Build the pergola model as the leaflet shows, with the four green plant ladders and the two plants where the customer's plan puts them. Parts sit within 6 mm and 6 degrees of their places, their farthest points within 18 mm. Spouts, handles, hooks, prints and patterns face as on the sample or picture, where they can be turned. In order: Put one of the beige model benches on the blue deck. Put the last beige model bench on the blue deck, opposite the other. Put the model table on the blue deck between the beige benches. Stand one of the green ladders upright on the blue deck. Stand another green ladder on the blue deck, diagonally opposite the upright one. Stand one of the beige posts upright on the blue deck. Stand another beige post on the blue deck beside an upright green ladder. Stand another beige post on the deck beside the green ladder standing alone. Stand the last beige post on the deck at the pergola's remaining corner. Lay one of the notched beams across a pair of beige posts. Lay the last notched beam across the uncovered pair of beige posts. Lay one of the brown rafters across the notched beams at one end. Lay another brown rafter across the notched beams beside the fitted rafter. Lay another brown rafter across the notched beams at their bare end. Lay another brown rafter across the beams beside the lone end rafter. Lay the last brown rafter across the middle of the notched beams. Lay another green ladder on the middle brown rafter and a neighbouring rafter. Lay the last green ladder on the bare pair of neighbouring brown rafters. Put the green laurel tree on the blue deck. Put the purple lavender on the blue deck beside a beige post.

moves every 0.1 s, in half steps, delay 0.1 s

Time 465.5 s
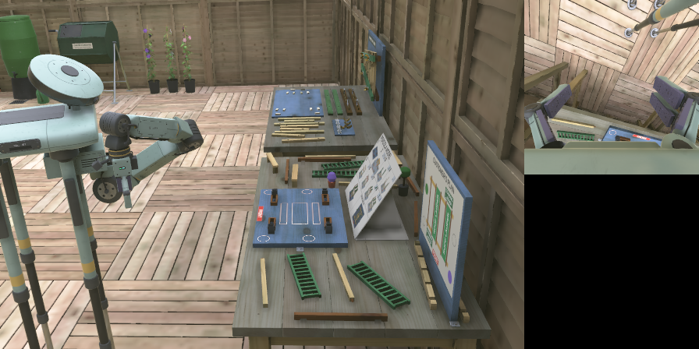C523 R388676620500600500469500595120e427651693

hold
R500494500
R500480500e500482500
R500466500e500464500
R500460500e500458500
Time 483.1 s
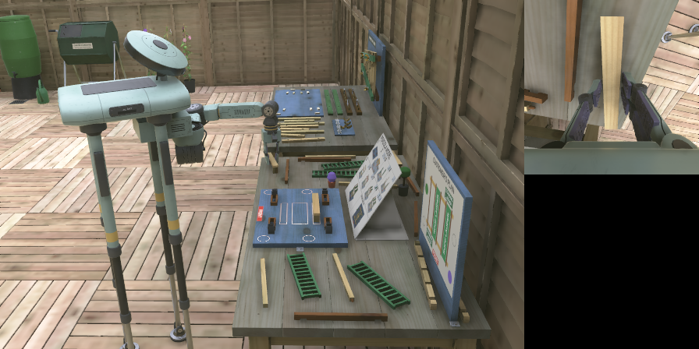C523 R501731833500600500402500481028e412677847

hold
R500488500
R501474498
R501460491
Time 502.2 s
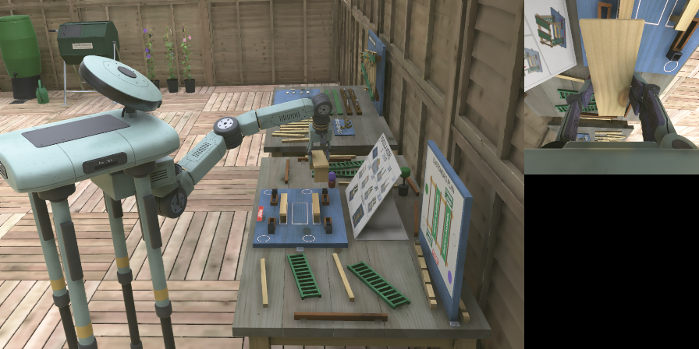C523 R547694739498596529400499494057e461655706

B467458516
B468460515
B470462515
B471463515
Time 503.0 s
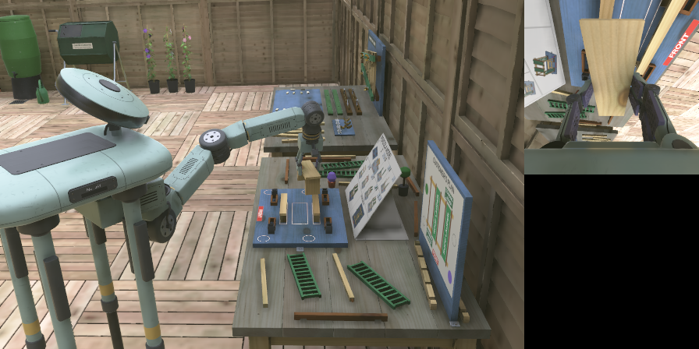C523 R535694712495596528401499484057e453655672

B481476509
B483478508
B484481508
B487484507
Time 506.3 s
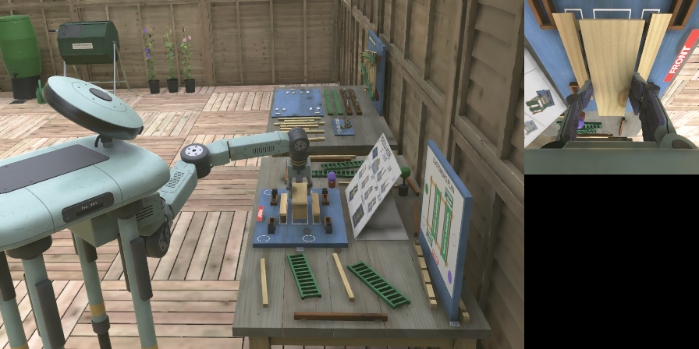C523 R526714702502595531400500506057e438663661

R501512498
R500510500
R500508500500500500516
hold
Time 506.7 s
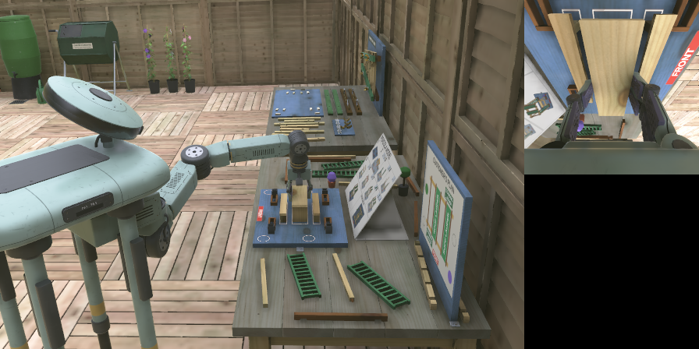C523 R526716702502595530400500506057e438664661

hold
hold
hold
hold
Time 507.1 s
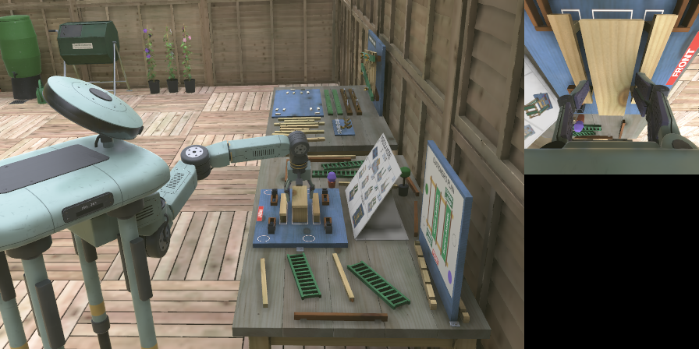C523 R526717702502595530400500506073e438664661

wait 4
R500490496
R501476491
R500456484
R499448474500500500510
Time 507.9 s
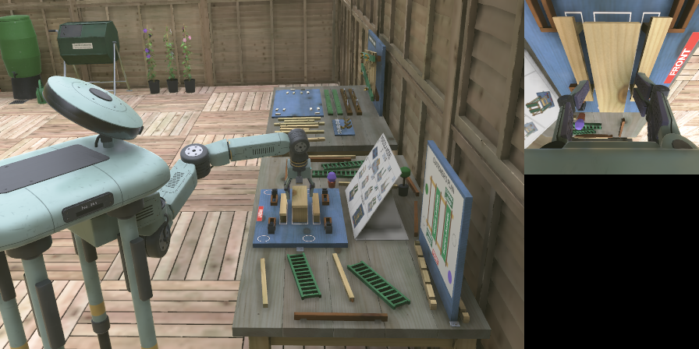C523 R526713701502595531400500506073e437663661

R498460451499498502500
R498480427497496501500
R499498409497494501500
R498508400497494501500
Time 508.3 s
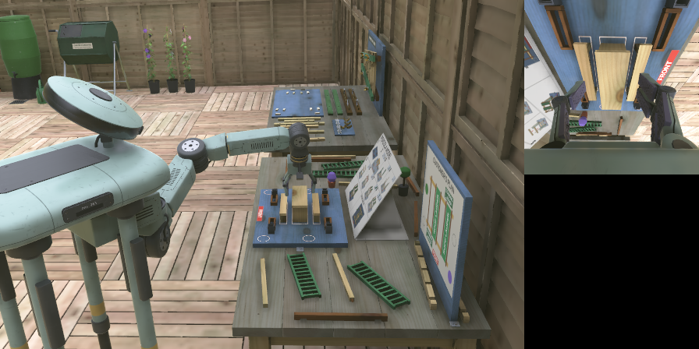C523 R526706688501595530400500504083e436657660

R498512395497494501500
R498514400496492500500
R499518398496492500500
R498520395496494500500
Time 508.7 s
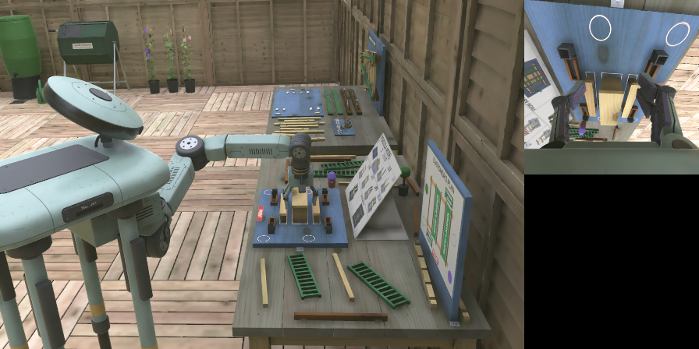C523 R525708666500596528400501499083e435655659

R498520395496494500500
R498520395495494501500
R500520396496494502500
R499520398497494501500
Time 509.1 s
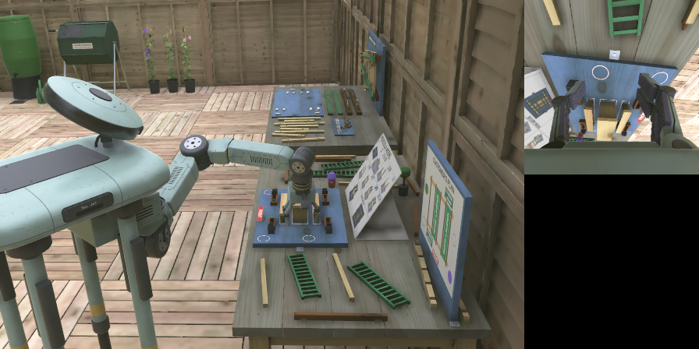C523 R525713642499597526400500494083e439654657

R499520398496494500500
R499520398496494500500
R499522398496494500500
R498524402496494500500
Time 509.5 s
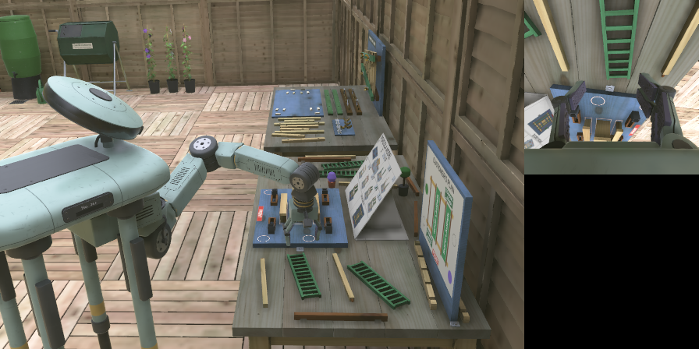C523 R524717620498597524401500489083e448653653

R497528408497494501500
R499530421
R500528452498498499500
R499522481
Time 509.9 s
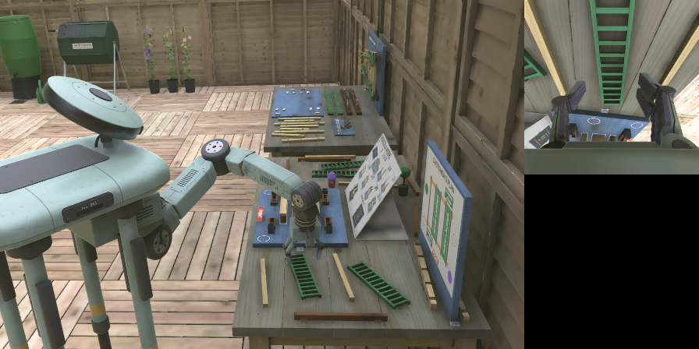C523 R524723601497597523401500486083e458655648

R500514496
R501506498
hold
hold
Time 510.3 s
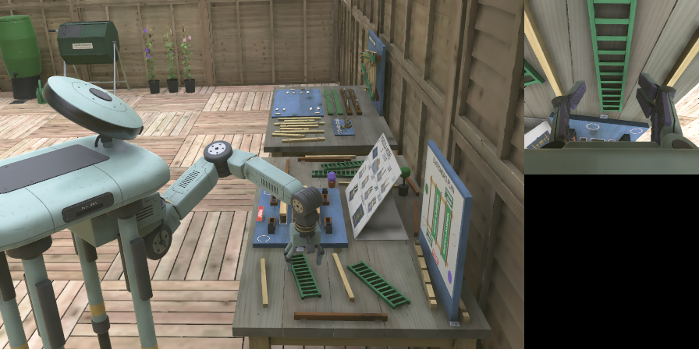C523 R524726600497597523401500485083e460656647

R500500500
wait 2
R500510500
R500520500
R502530501
R502536501
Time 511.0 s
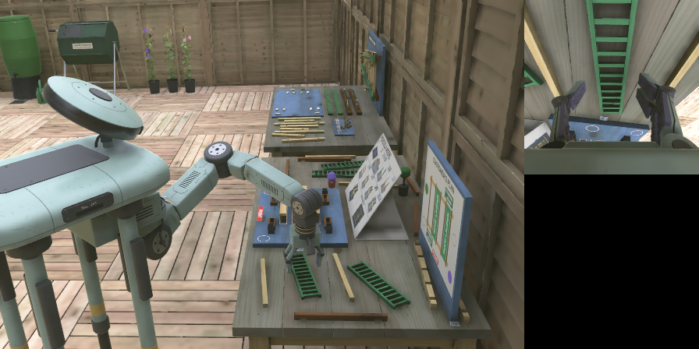C523 R524728600497597522401500485083e460657647

R500532500
R500522500500500500460
R500510500500500500460
R500504500500500500460
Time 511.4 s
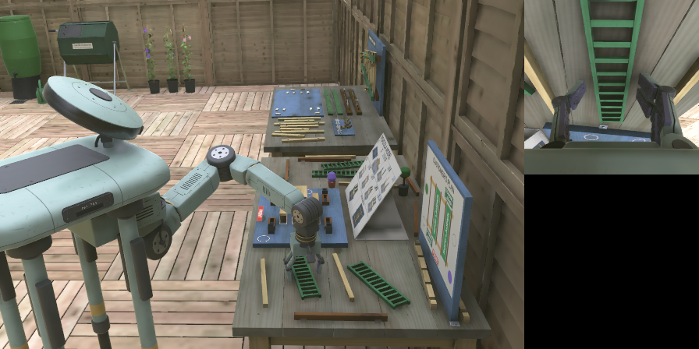C523 R524735600497597523401500485082e462660648

R500502500500500500460
R500500500500500500460
R500500500500500500460
R500500500500500500490
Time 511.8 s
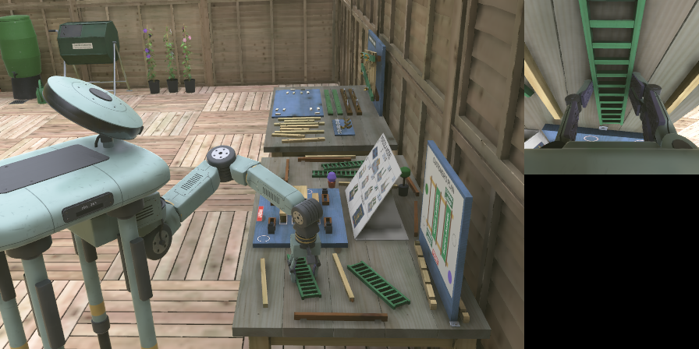C523 R524735600497597523401500485059e462660648

R500500500500500500490
R500500500500500500490
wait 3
R500488500
R501472503498500499500
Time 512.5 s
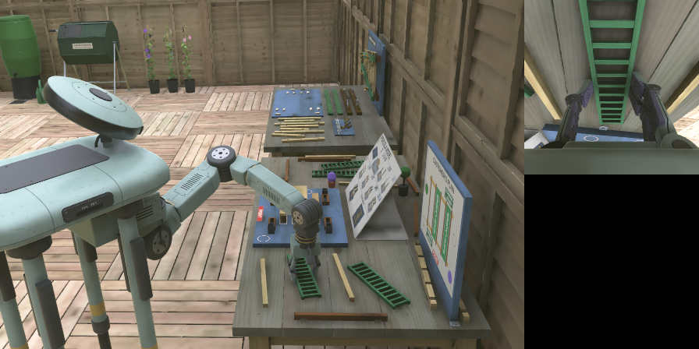C523 R524735600497597523401500485059e462660648

R503456511496498500500
R505446519493494500500
R507452527486486497500
R509462537478480494500
